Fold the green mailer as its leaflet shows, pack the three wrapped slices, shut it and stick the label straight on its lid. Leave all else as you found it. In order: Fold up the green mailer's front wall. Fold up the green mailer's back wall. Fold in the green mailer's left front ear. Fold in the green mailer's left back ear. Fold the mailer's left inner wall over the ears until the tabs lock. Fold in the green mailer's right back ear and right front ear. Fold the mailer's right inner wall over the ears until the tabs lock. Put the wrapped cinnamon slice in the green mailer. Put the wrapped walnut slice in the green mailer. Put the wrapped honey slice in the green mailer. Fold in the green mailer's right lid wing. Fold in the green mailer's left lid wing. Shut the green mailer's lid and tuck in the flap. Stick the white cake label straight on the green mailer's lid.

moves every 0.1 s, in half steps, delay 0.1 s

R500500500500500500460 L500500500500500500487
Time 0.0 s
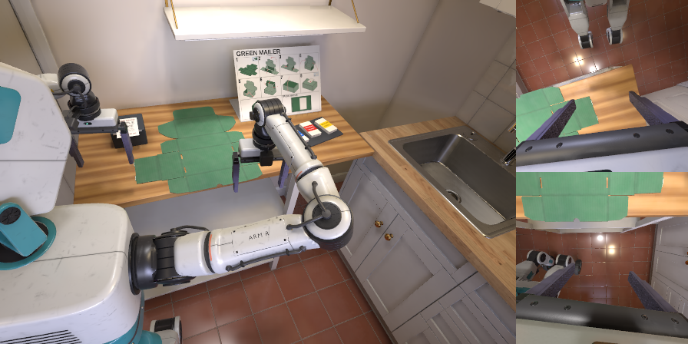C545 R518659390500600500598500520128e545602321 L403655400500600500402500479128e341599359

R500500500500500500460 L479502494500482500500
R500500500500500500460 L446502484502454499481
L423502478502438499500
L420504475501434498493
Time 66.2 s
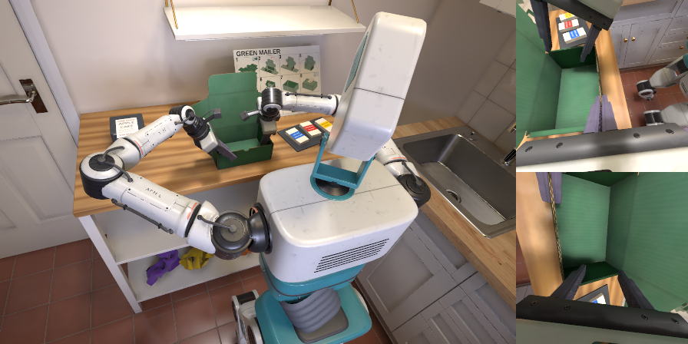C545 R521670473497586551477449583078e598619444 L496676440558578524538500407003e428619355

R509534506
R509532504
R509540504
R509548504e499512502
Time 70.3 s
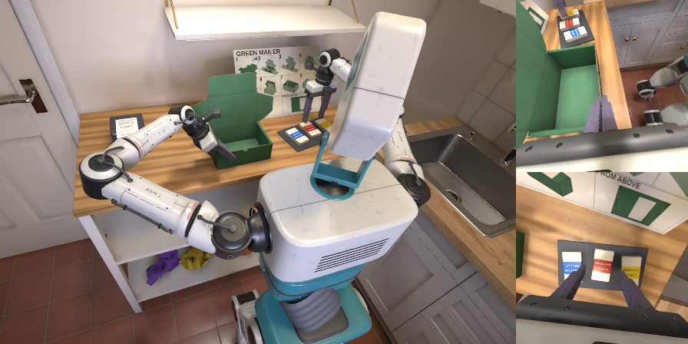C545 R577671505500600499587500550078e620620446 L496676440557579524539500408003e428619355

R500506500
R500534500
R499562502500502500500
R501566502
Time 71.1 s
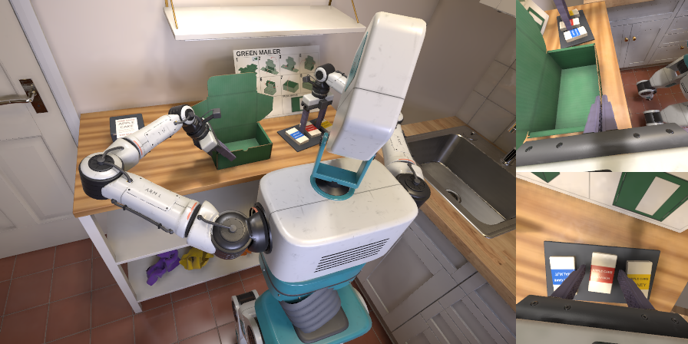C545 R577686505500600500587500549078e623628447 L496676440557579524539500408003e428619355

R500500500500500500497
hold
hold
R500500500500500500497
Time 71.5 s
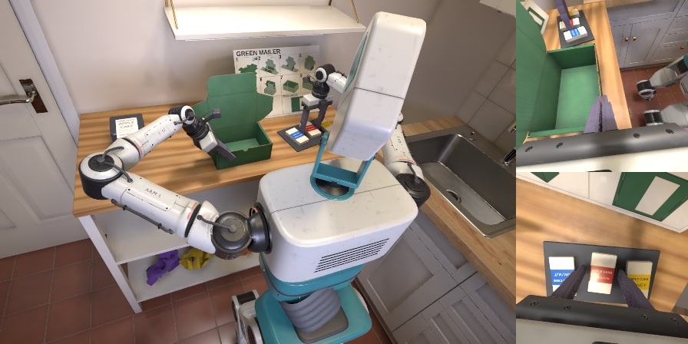C545 R577686506500600500587500549075e623628447 L496676440557579524539500408003e428619355

hold
R500500500500500500497
hold
R500500500500500500497
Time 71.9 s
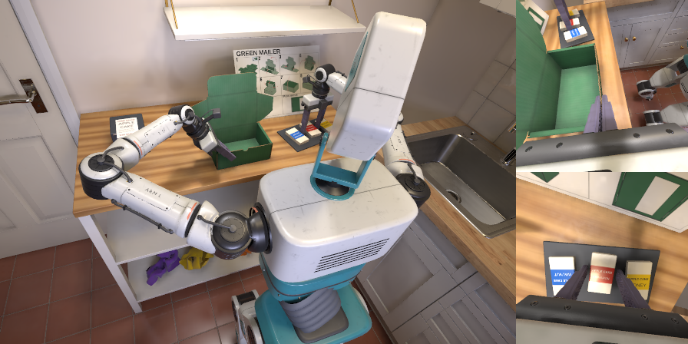C545 R578686506500600500587500549069e623628447 L496676440557579524539500408003e428619355

hold
R500500500500500500497
hold
R500500500500500500497
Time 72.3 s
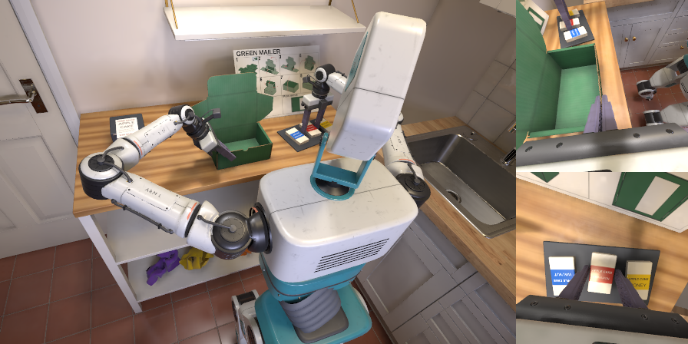C545 R578686506500600500587500549063e623628447 L496676440557579524539500408003e428619355

hold
R500500500500500500497
hold
R500500500500500500497
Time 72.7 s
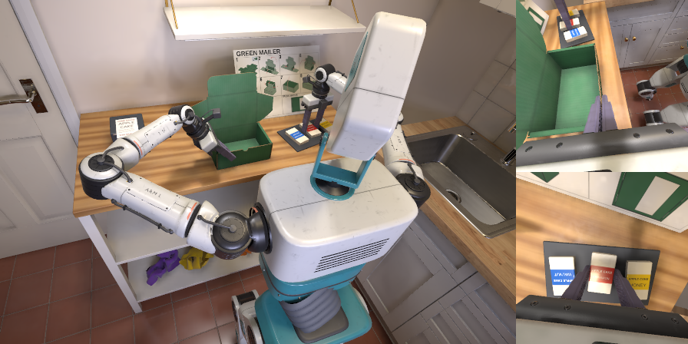C545 R578686506500600500587500549057e623628447 L496676440557579524539500408003e428619355

hold
R500500500500500500497
hold
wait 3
R498460499
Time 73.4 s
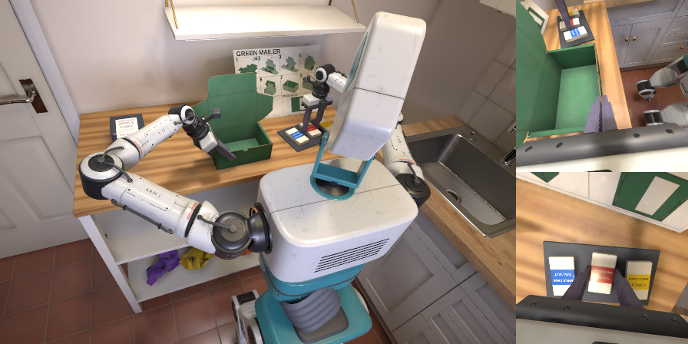C545 R578686506500600500587500549054e623628447 L496676440557579524539500408003e428619355

R493422494e488458497
R474418475e491456494
R452438454502502501500e497470495
R432456435e497484497
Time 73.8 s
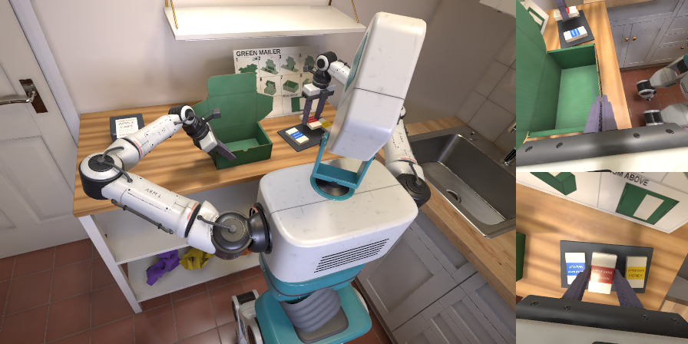C545 R573672502500600500587500549054e622621446 L496676440557579524539500408003e428619355

R415466420503502503500e494488498
R409472414503502503500e484486498
R409472414501504502500e468482498
R406472418499504502500e447482499
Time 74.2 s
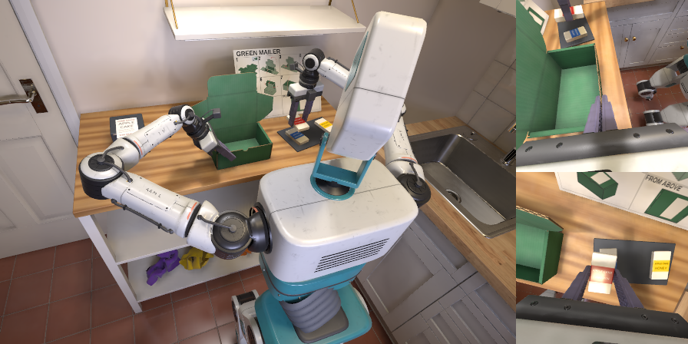C545 R555664484499600504588499547054e620617446 L496676440557579524539500408003e428619355

R400476422498506501500e433482495
R393482435496508499500e410482489
R385488448494508498500e392486480
R378498460496506499500e380492469
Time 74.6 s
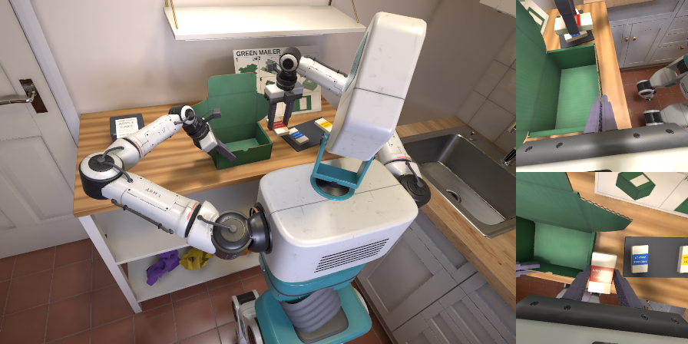C545 R532659468499600502590500543054e604613444 L496676440557579524539500408003e428619355

R379508471498506499500e375498457
R397522482498504499500e388506452
R420538490
R453560496
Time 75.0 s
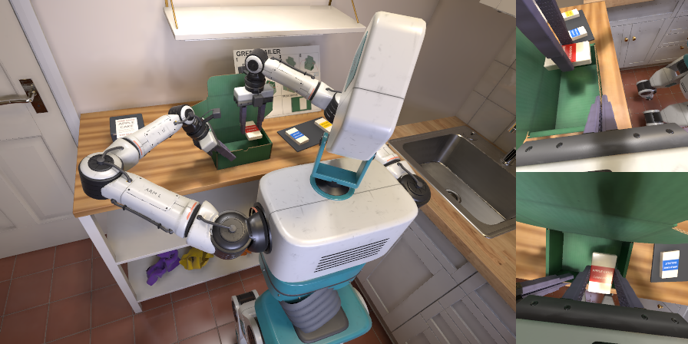C545 R508662462501600499592499539054e577613435 L495676440557579524539500408003e428619355

R483578502
R499582504
R501576502
R499560502
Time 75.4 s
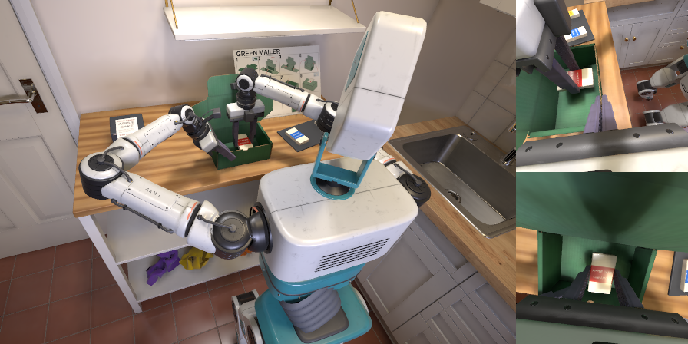C545 R504679461501600500592500539054e573621434 L496676440557579524539500408003e428619355

R499544502
R500524500
hold
hold
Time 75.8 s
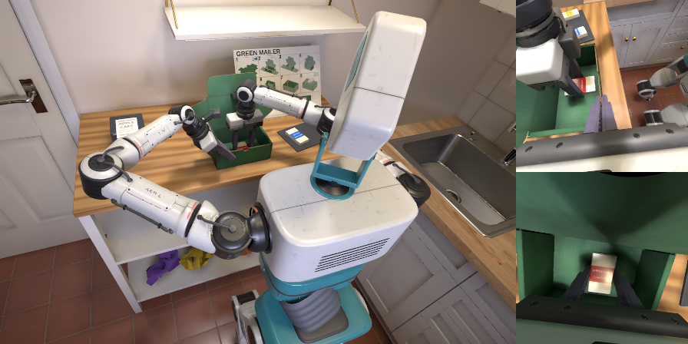C545 R504687462500600500592500539054e574627436 L496676440557579524539500408003e428619355

R500500500500502500522
Re498494499
hold
hold
hold
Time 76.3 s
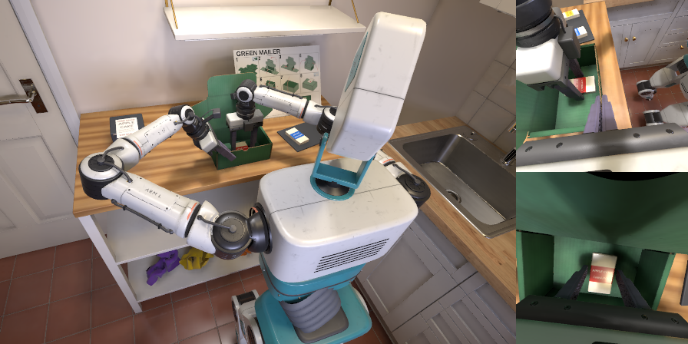C545 R504687462500600500592500539076e574626436 L496676440557579524539500408003e428619355

hold
R500492500
R500456500
R500418500
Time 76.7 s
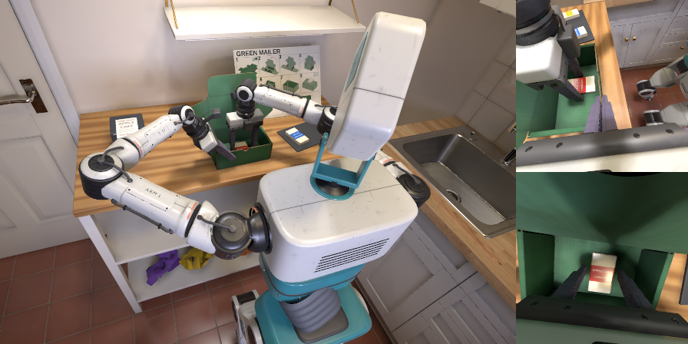C545 R504685462500600500592500539076e574626436 L496676440557579524539500408003e428619355

R504404501500498500500
R511410505
R540434521500494500500e529462508
R573462536500490500500e566476532
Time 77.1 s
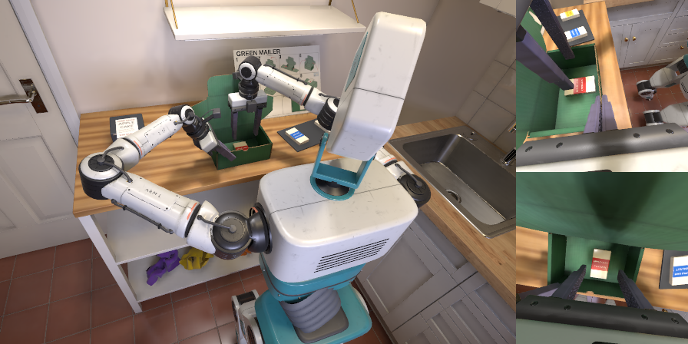C545 R506665463500600500592500540076e572616433 L496676440557578524539500408003e428619355

R602486551498488499500e594494543
R617500557498486499500
R623506561500484500500
R621508560500484500500
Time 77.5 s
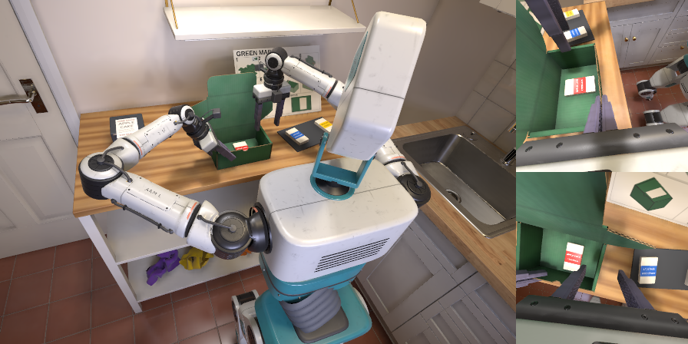C545 R529663474500600500587500549076e592614442 L496676440557579524539500408003e428619355

R612516554499486498500e585512514
R601526549499488498500e572512508
R590534544500488500500e569518505
R577538539500490500500
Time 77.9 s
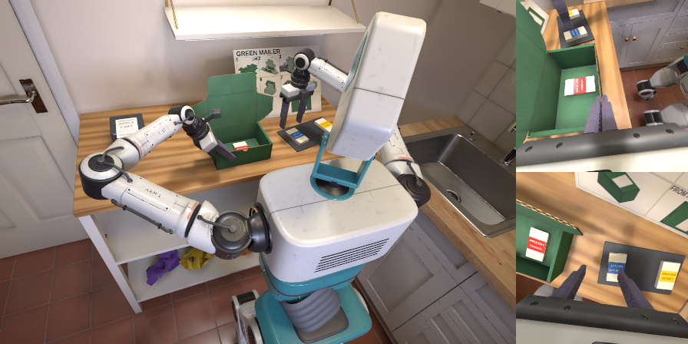C545 R553667486500600499581500558076e612617446 L496676440557579524539500408003e428619355

R546526522501494498500
R514508508
hold
hold
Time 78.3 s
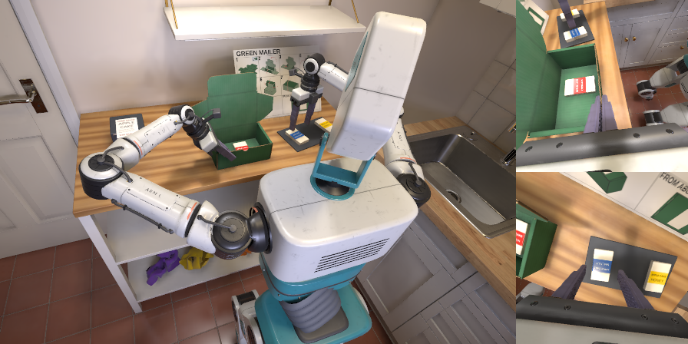C545 R561671491500600500579500562076e620620446 L496676440557579524539500408003e428619355

R500534500
R499564502
R499570502
R500554500
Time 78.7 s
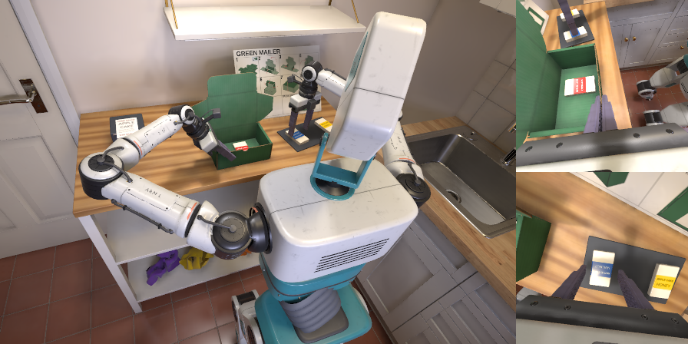C545 R561680491501600500579500561076e620624447 L496676440557579524539500408003e428619355

R501530498
hold
hold
R500500500500500500497
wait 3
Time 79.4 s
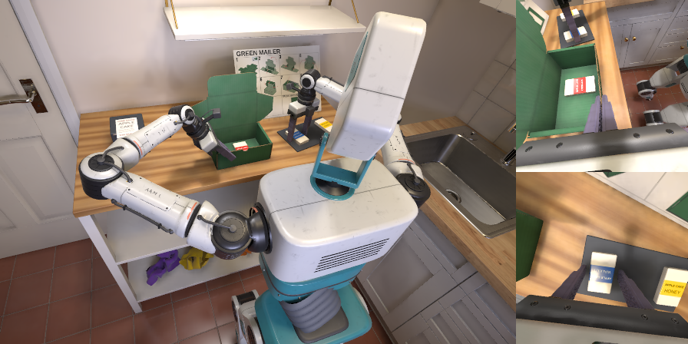C545 R562686491501600500579500561076e622628447 L496676440557579524539500408003e428619355

hold
R498500499500500500497
hold
R500500500500500500497
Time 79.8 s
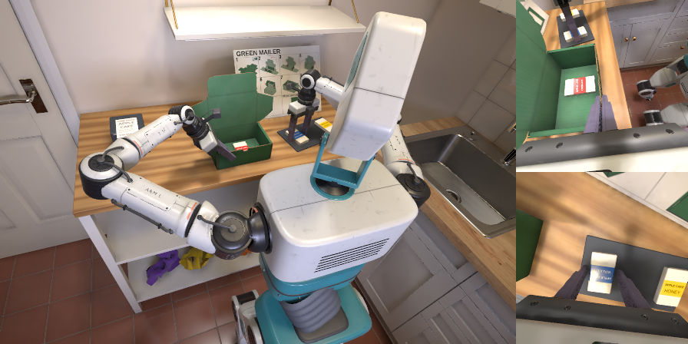C545 R561686491501600500579500561070e621628447 L496676440557579524539500408003e428619355

hold
R500500500500498500497
hold
R500500500500500500497
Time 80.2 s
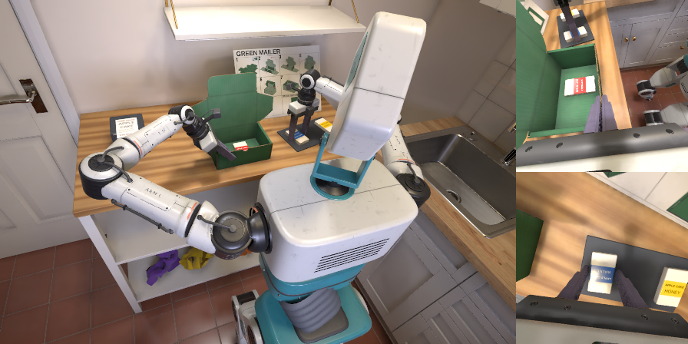C545 R561686491501600500579500562064e621628447 L496676440557579524539500408003e428619355

hold
R500500500500500500497
hold
R500500500500500500497
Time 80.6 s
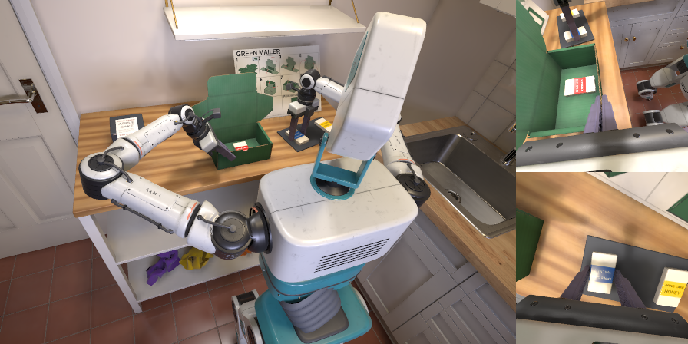C545 R561686491501600500579500562058e621628447 L496676440557579524539500408003e428619355

hold
R500500500500500500497
hold
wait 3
R500458500
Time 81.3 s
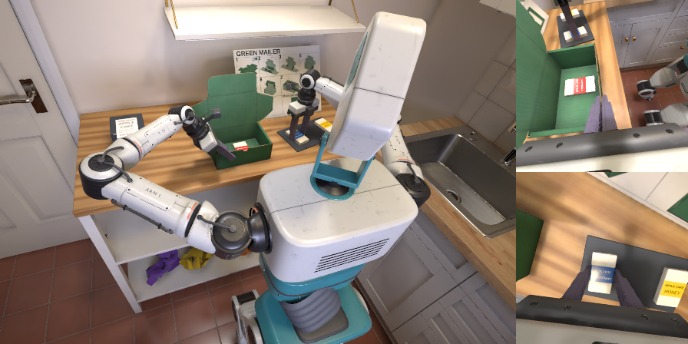C545 R561686491501600500578500562054e621628447 L496676440557579524539500408003e428619355

R495420497500502500500e486454496
R475414477500506500500
R454428455498510499500
R429442438500512500500
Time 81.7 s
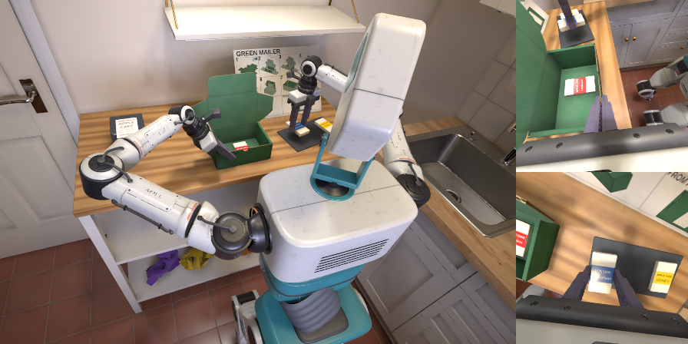C545 R558671487500600499580500559054e619621446 L496676440557579524539500408003e428619355

R409452427502514501500
R399462428501518502500
R393470435503518505500e429474488
R388480446501516502500
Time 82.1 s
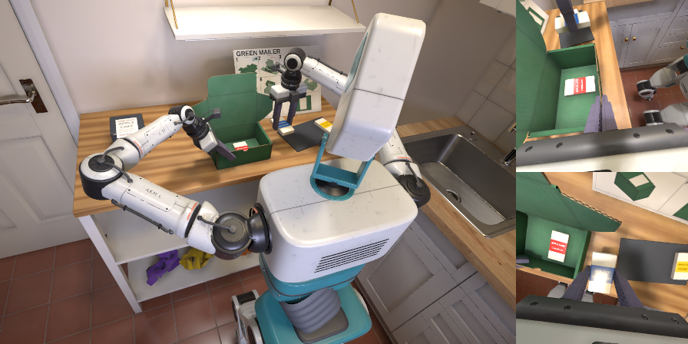C545 R538661472499600501587500549054e607615445 L496676440557579524539500408003e428619355

R385490458499514502500
R386508468498510499500
R393522481499508498500
R424544489498504499500
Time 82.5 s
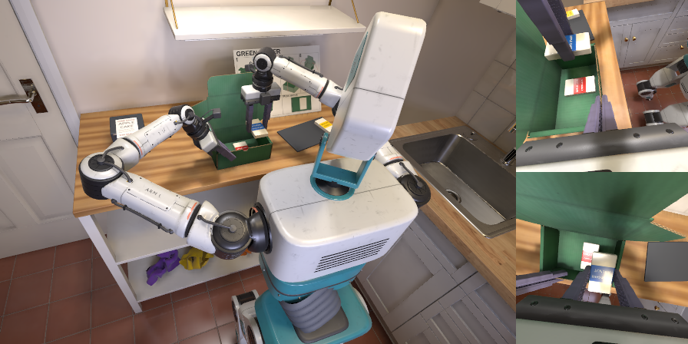C545 R513660463500600500591500541054e584612438 L496676440557579524539500408003e428619355

R458562495500502500500
R485574502
R496576501e514534516
R499564502499500502500e517526515
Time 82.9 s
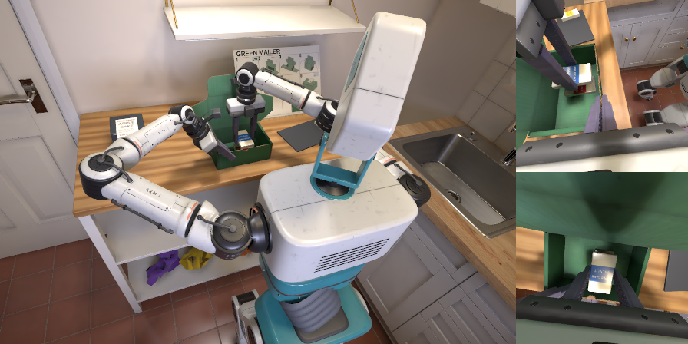C545 R504674461501600500592499539054e572619433 L496676440557579524539500408003e428619355

R499546502
R500526500
hold
hold
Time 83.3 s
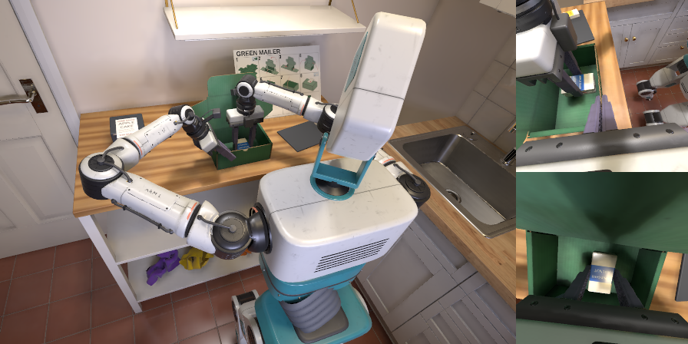C545 R504683462500600499592500539054e574623435 L496676440557579524539500408003e428619355

hold
R500500500500500500522
hold
hold
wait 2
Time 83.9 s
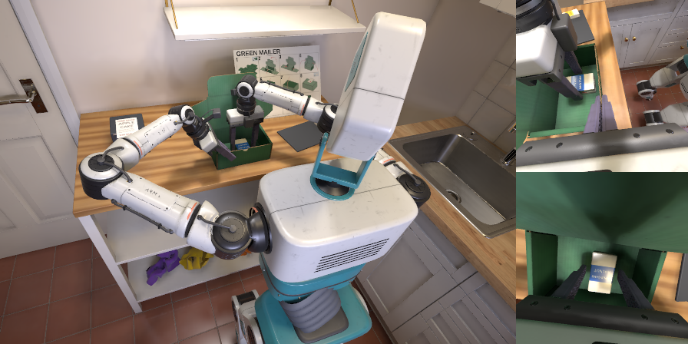C545 R504683462500600499592500539076e574623436 L496676440557579524539500408003e428619355

hold
R500480500
R500442500
R503416503
R513414507502498501500
